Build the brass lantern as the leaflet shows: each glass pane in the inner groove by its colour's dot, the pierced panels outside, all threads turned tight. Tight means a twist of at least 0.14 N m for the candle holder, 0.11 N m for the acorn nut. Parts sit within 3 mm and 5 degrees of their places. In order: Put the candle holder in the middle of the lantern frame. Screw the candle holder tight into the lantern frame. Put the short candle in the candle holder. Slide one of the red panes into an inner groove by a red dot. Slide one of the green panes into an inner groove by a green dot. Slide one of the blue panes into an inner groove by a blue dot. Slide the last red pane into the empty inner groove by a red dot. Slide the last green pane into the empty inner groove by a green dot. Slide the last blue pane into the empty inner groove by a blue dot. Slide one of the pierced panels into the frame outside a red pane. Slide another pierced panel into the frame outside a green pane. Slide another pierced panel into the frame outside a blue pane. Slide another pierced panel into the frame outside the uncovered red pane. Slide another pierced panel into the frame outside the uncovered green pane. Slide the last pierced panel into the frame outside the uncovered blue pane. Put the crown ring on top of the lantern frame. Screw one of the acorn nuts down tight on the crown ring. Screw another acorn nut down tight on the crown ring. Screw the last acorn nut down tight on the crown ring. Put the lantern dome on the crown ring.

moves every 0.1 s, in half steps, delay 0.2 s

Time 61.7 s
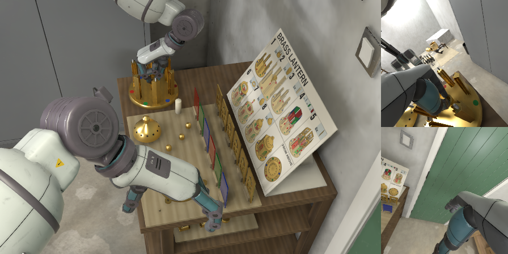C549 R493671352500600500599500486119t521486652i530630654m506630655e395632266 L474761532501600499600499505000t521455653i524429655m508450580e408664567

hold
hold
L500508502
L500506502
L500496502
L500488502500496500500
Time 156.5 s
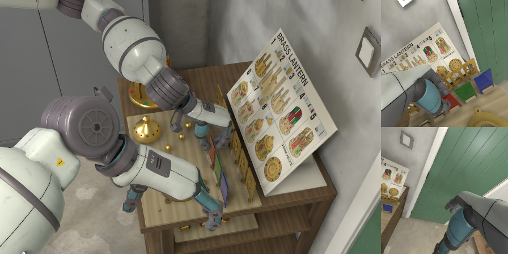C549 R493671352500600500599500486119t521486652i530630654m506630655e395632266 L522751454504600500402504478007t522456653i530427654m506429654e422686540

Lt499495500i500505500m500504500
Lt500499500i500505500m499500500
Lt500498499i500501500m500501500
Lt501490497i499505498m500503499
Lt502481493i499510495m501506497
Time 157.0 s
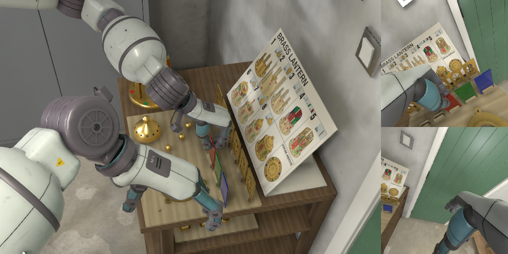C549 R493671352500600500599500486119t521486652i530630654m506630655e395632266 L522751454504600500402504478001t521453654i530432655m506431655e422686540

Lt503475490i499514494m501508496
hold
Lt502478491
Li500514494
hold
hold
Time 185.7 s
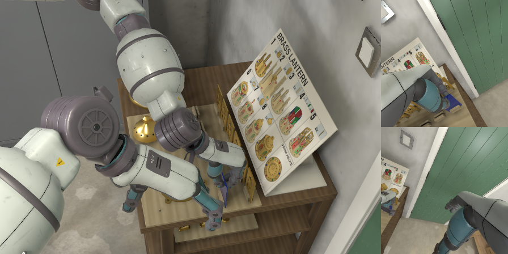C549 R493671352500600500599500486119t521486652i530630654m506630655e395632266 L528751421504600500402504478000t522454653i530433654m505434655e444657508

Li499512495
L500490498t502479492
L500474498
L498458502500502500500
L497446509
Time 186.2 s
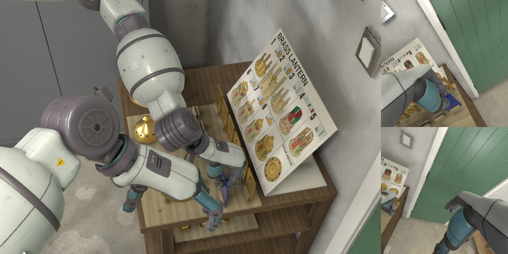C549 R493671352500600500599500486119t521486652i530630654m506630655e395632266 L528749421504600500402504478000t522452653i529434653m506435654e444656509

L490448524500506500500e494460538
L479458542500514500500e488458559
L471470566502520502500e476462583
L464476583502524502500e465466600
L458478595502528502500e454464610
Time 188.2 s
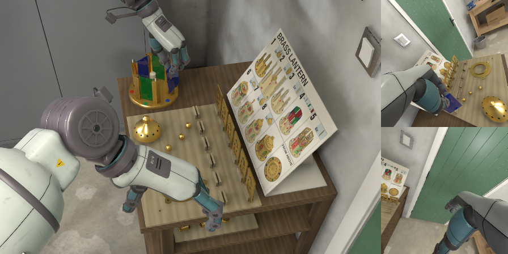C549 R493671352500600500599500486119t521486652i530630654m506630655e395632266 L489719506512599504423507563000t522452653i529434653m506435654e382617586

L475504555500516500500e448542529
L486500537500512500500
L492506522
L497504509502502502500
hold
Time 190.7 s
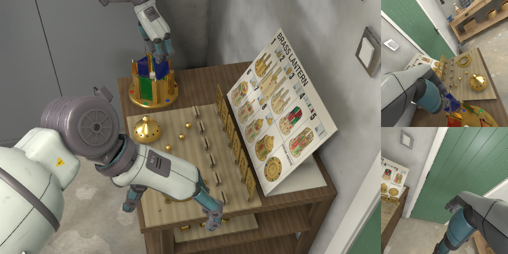C549 R493671352500600500599500486119t521486652i530630654m506630655e395632266 L482727520512599502437506577000t522452653i529434653m506435654e371630593

hold
L500502502498500502500
L503504504495500505500
L505506503495502505500
L507506505495502505500
L507512505495500505500
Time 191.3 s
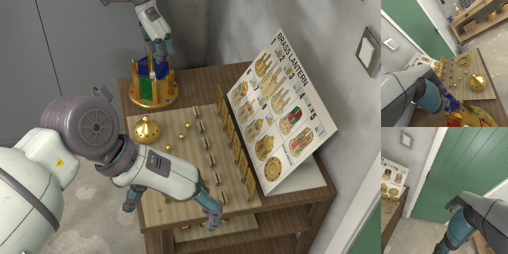C549 R493671352500600500599500486119t521486652i530630654m506630655e395632266 L482727521510600500437506577000t522452653i529434654m506435654e371632593

L507518505493500505500e510516496
L507528505495500505500
L505538505497500505500
L503552504
L502554502498500500500
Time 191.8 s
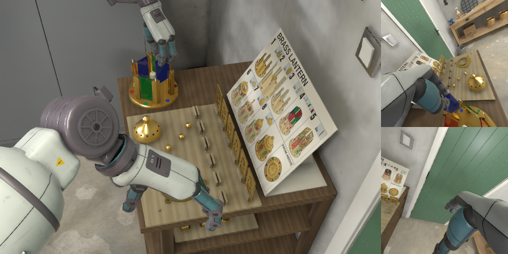C549 R493671352500600500599500486119t521486652i530630654m506630655e395632266 L484733522505600495437507578000t522452653i529434653m506435654e374638592

L500556502e511526496
L500554500
L500542498
L500526500
L500512500
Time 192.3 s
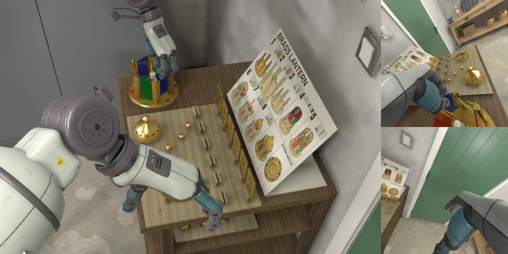C549 R493671352500600500599500486119t521486652i530630654m506630655e395632266 L484748522504600494437507578000t522452653i529434653m506435654e377646591

hold
L500502500
hold
Lt501484495i500508497m500507497
Lt500495498i500503499m500502499
Lt500501500i500499500m501500500
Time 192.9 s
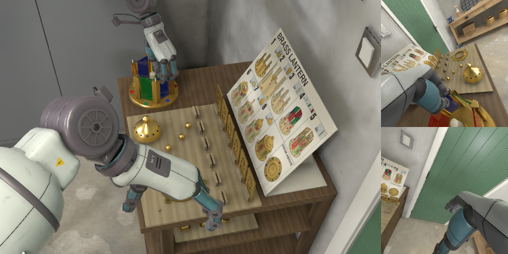C549 R493671352500600500599500486119t521486652i530630654m506630655e395632266 L484750522504600494437507577000t522453653i529434654m505435654e377647591

Lm501499500
Li500499500
Lt500501500i500499500m500499500
Lt500503500i500497500m499497500
Lt500507500i500492500m499491500
Lt500509500i500490501m500488500
Lt500506500
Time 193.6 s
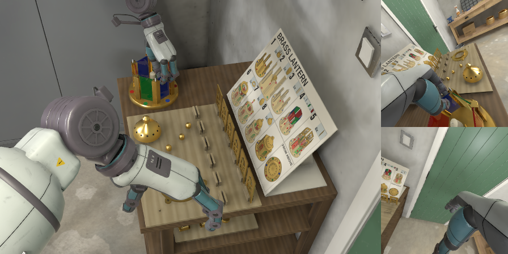C549 R493671352500600500599500486119t521486652i530630654m506630655e395632266 L484750522504600494437507577012t521459653i529427654m505427654e377647591

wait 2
Li501499500
hold
L500496500
L500482500
L500464500500498500500
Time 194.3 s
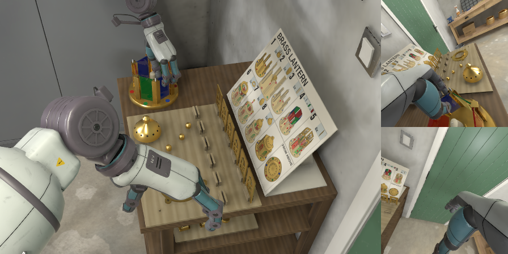C549 R493671352500600500599500486119t521486652i530630654m506630655e395632266 L484750522504600494437507577022t522464653i530421655m506421654e377647591

L508446497500494500500e498460502
L517440493500488500500e508450497
L530456489500480502500
L540484485500472502500
L548500483500468502500e550456473
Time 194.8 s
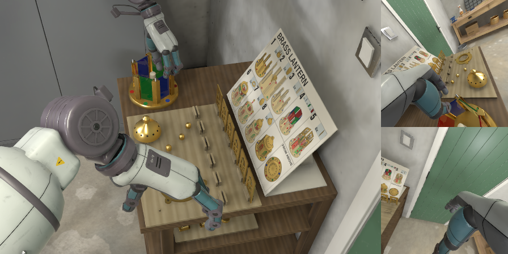C549 R493671352500600500599500486119t521486652i530630654m506630655e395632266 L486738521505600494432508573022t522464653i530421655m506421654e378636590

L552498483502466500500e551456469
L550498483502466500500e549466469
L546500482500466500500e540488475
L548502482502466500500e535512480
L552500483502466498500e531526482
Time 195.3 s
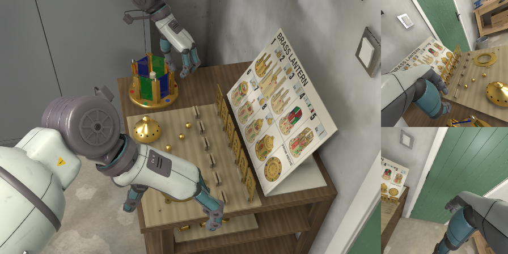C549 R493671352500600500599500486119t521486652i530630654m506630655e395632266 L500737516504600495411506546022t522464653i530421655m506421654e391628583

L554502484502464498500e529536483
L554504484502462498500e533540480
L554500482502462498500
L551504481502464500500
L552500483502464500500
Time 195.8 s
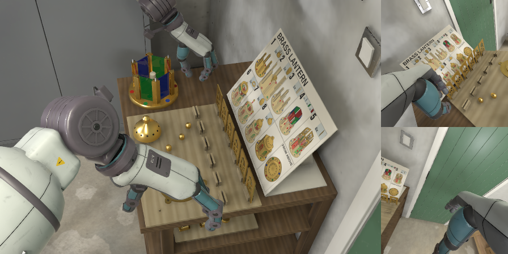C549 R493671352500600500599500486119t521486652i530630654m506630655e395632266 L513738512505600497402505517022t522464653i530421655m506421654e401636577

L549502481502466498500
L544504484502470498500
L537504489502474500500e537512465
L527502493502482500500
L515502495502488500500
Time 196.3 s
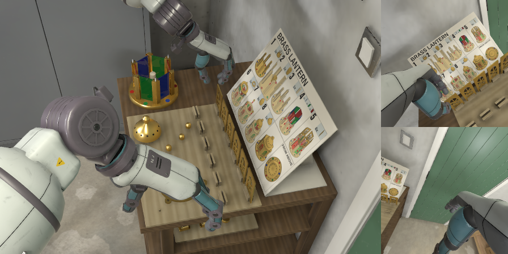C549 R493671352500600500599500486119t521486652i530630654m506630655e395632266 L527738507505600498401504484022t522464653i530421655m506421654e411642568

L506504497
hold
hold
L500500500
hold
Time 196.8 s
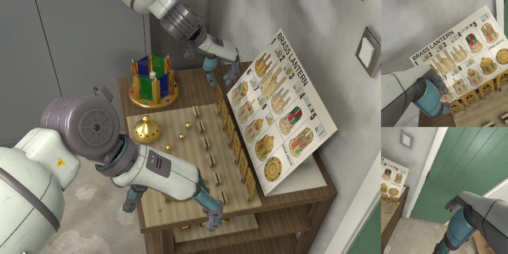C549 R493671352500600500599500486119t521486652i530630654m506630655e395632266 L529739507505600499402505479022t522464653i530421655m506421654e414643565

L500512500
L500526500
L498538500
L500540500502498500500e506518491
L500536500
L500524500
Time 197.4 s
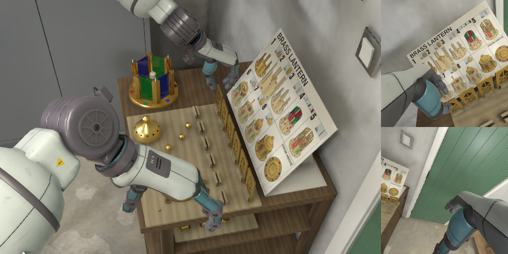C549 R493671352500600500599500486119t521486652i530630654m506630655e395632266 L529746507505600500402504478022t522464653i530421655m506421654e415647564

L500514500
hold
hold
Li500501500m500501500
Lt500496500i500505500m500505500
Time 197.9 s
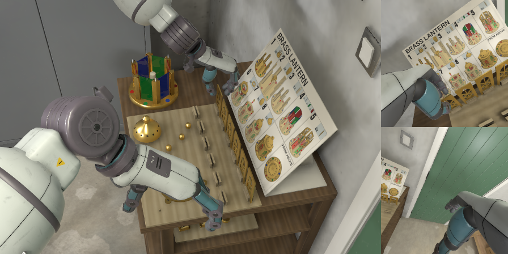C549 R493671352500600500599500486119t521486652i530630654m506630655e395632266 L529749507505600500403505478022t522464653i530421655m506421654e415649563

hold
Li500505500m500505500
Lt500497500i500505500m500505500
Lt500497500i500505500m500505500
Lt500497501i500506500m500505500
Lt500497501i500506500m500505500
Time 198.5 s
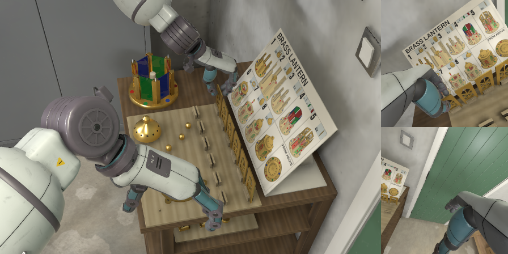C549 R493671352500600500599500486119t521486652i530630654m506630655e395632266 L529749507505600500403505478009t522458653i530429655m506429655e415649563

Lt500496500i500505500m500505500
Lt500494500
Lt500496499i499503499m500501499
Lt501488496i499508497m500503498
Lt502480492i499514494m500506496
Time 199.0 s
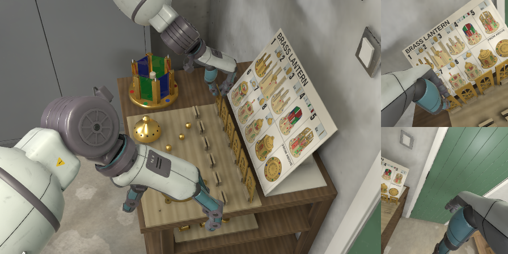C549 R493671352500600500599500486119t521486652i530630654m506630655e395632266 L529749507505600500403505478000t522455654i530434655m506434655e415649563

Lt502476491i499516493m500508496
hold
Li499516493
Li500516493
hold
hold
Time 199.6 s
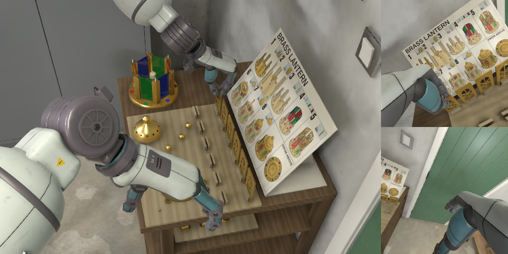C549 R493671352500600500599500486119t521486652i530630654m506630655e395632266 L529749507505600500403505478000t521453653i528436655m505435654e415649563

L500484500
L500468500
L500454500e495470507
L498446500e495464507
L500430500e494458509
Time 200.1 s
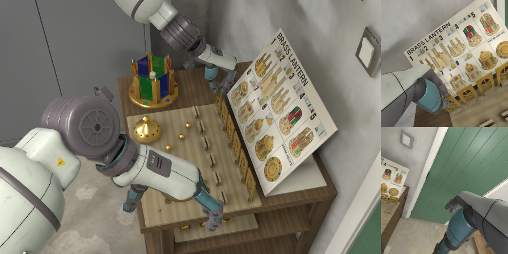C549 R493671352500600500599500486119t521486652i530630654m506630655e395632266 L529744507505600500403505478000t521453653i529436655m505435654e415646564

L498422500e490454512
L491424508e483456517
L482432515498500500500e474460525
L464452529496500501500e458472538
L448472542496500501500e444484548
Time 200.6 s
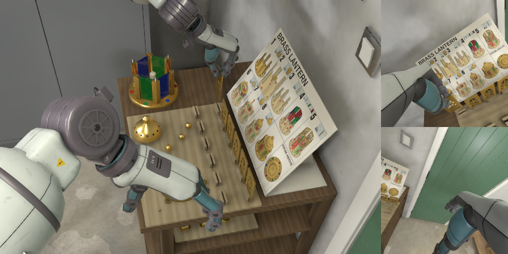C549 R494671352500600500599500486119t521486652i530630654m506630655e395632266 L528726508505600500403505478000t521453653i529436655m505435654e410634569

L434482554496500499500e429490557
L425488560494500499500e415492562
L422488562494502499500e409494561
L422486562494502499500e404496555
L425494560494500499500e407502549
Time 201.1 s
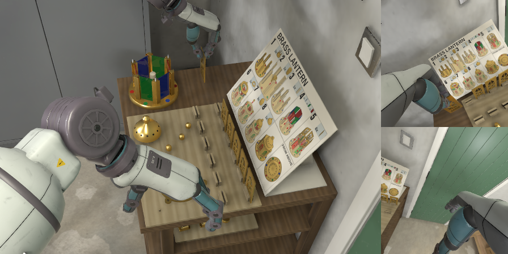C549 R493671352500600500599500486119t521486652i530630654m506630655e395632266 L511719521507600496403506478000t521453653i529436655m505435654e390631584

L432494554e414502541
L443502545496500501500e429504533
L458500536496500501500e445502522
L474500523
L484502513
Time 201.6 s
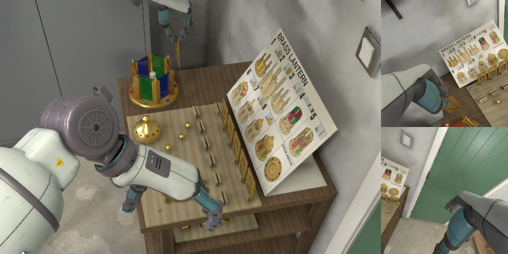C549 R493671352500600500599500486119t521486652i530630654m506630655e395632266 L492718536509599492403507478000t521453653i529436655m505435654e368632594

hold
hold
hold
hold
L500508502496500503500
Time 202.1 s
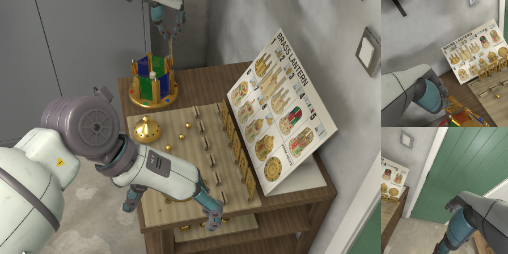C549 R493671352500600500599500486119t521486652i530630654m506630655e395632266 L490718537508599491403506478000t521453653i529436655m505435654e365633595

L502516502
L502518502496500503500
L502514500498500502500
L500510502
L498508502
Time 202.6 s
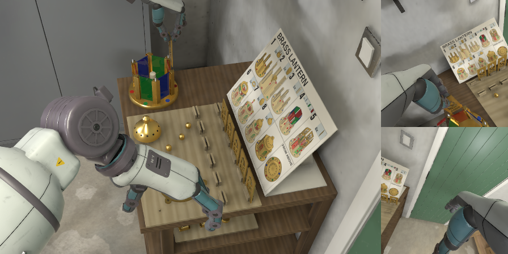C549 R493671352500600500599500486119t521486652i530630654m506630655e395632266 L490722538506599489402503478000t521453653i529436655m505435654e367634595

L499504504
L499504504
L499504504
L499506504
L499504504
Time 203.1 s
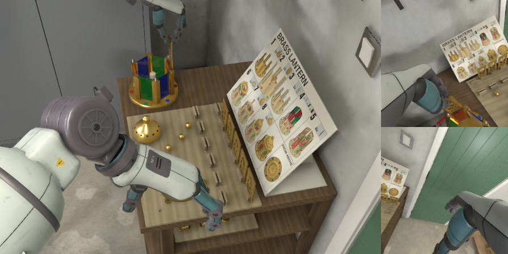C549 R493671352500600500599500486119t521486652i530630654m506630655e395632266 L490723538506599489402503478000t521453653i529436655m505435654e366635595

L498506502
L500508502
L500508500
L500504500
hold
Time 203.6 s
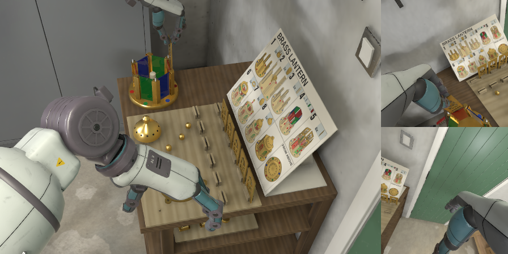C549 R493671352500600500599500486119t521486652i530630654m506630655e395632266 L490725539506599489402503478000t521453653i529436655m505435654e366636595

hold
L500502498504500501500
L501504496506500501500
L501504494506500501500e517492493
L501504494506500501500
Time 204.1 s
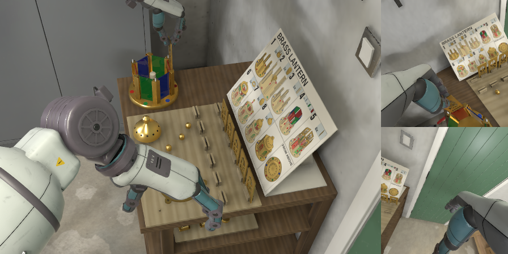C549 R493671352500600500599500486119t521486652i530630654m506630655e395632266 L490726538506599492402504478000t521453653i529436655m505435654e367636595

L503504493509502503500
L501508494509502503500
L503516491508500501500
L501526492508500501500
L501538492507500503500
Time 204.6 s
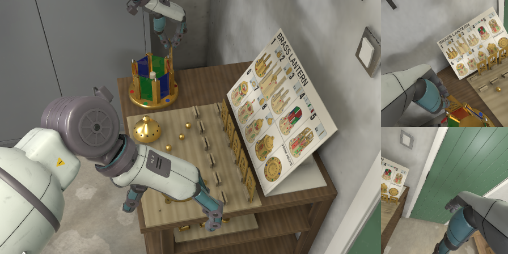C549 R493671352500600500599500486119t521486652i530630654m506630655e395632266 L491728537504600498402504479000t521453653i529436655m505435654e372635593

L501546494504500501500
L502554498e517524493
L500554500502500500500e515522493
L500540500
L498528500
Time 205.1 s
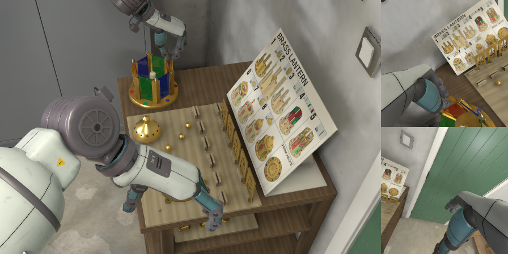C549 R493671352500600500599500486119t521486652i530630654m506630655e395632266 L491742536503600501402503479000t521453653i529436655m505435654e377641591

L500512500
L500504500
hold
hold
Lt501483494i500512495m501506497
Lt500494498i500504498m500502499
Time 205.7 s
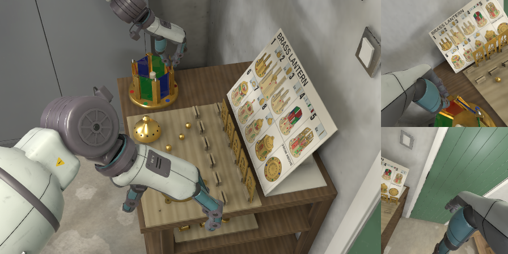C549 R493671352500600500599500486119t521486652i530630654m506630655e395632266 L491745536503600501402503479000t521453653i530436655m505435654e377643591

Lt500501500i499500500m500499500
Li499500500
Lt500501500i500499500m500499500
Lt500501500
Lt500503500i500497500m500497500
Lt500507500i500488501m500492500
Lt500512500i500487500m500489500
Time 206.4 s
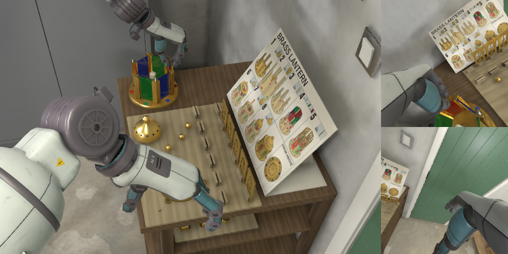C549 R493671352500600500599500486119t521486652i530630654m506630655e395632266 L491745536503600502402503479003t521456653i529433655m505432655e377643591

Lt500512500i500491499
Lt500504500m501495500
Lt500498500
hold
hold
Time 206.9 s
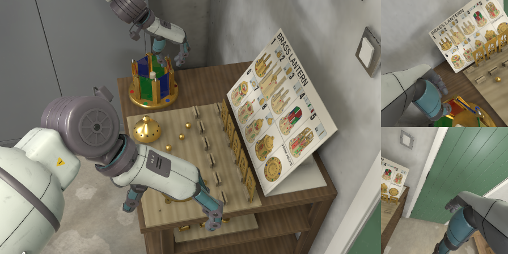C549 R493671352500600500599500486119t521486652i530630654m506630655e395632266 L491745536503600502402503479024t521465653i529420654m506421654e377643591

L500496500t500499500
L500484500
L502470500
L505464495
L514466485e511480496
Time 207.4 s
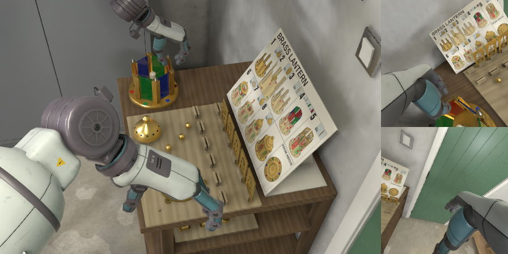C549 R493671352500600500599500486119t521486652i530630654m506630655e395632266 L491741536503600502402503479023t521464653i529420654m506420654e377642591

L525480471e532486486
L539494457e548496475
L555500442e565504464
L565500432500500498500e576504456
L566506425498500498500e581510451
